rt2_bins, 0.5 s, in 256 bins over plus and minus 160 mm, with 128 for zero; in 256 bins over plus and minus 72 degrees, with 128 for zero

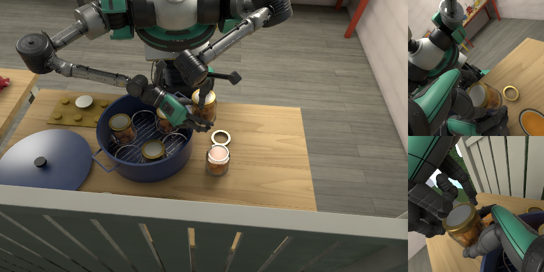R 490 50 162, -21 82 -53, 97 24 0, 88, tips 15 -5 124, 24 98 126, 6 98 125, -10 39 65, -22 39 59. L 484 57 237, 0 0 -100, 94 -35 0, 65, tips 13 -7 124, 24 -86 126, 7 -88 125, -10 -43 56, -22 -42 51. Base. Camera 1079 -38 854, -58 9 -81, 13 99 2

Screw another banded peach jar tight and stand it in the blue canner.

0 123 77 135 122 127 139 23 128 128 128 128 128 128 128 128 128 128 129 128 128 128 129 129 125 130 128 128 133 118 127 146 135 128 119 130 129 119 131 128 128 128 128 128 128 128 128 128
